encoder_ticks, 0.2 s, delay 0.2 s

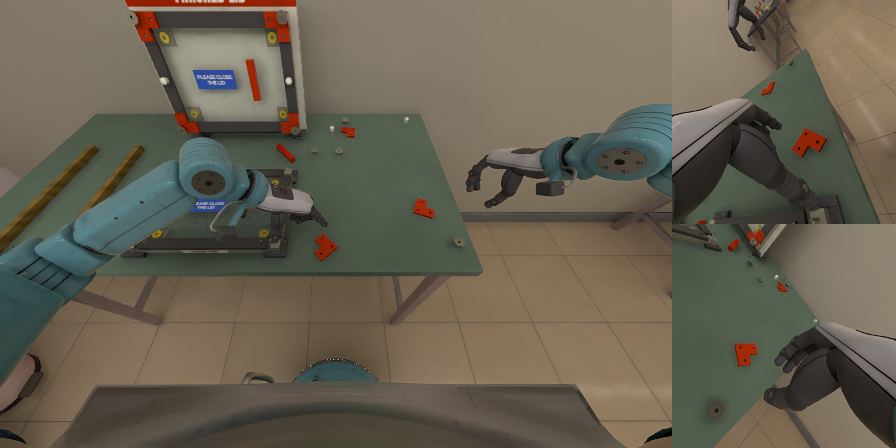R joints 84 78 -77 120 69 -56 29, 493 -319 138, 1 0 -100, 95 31 1, 34, tips 15 22 125, 24 71 125, 6 71 125. L joints 58 40 -54 119 69 -71 -5, 431 78 88, -1 -2 -100, -34 94 -2, 69, tips 15 10 124, 16 -105 124, 6 -42 77. Torso joints 257. Base. Head 0 55. Camera 160 0 501, 57 0 -82, 0 -100 0
3003,2933,1171,3409,2834,1415,2375,34,15,22,125,24,71,125,6,71,125,2705,2505,1428,3406,2828,1239,1996,69,15,10,124,16,-105,124,6,-42,77,257,0,0,2048,2047,2675

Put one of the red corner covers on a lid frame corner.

3003,2934,1171,3409,2834,1415,2374,34,15,22,125,24,71,125,6,70,125,2702,2457,1408,3392,2734,1232,2096,50,16,-3,124,16,-91,124,6,-43,74,257,0,0,2048,2049,2674
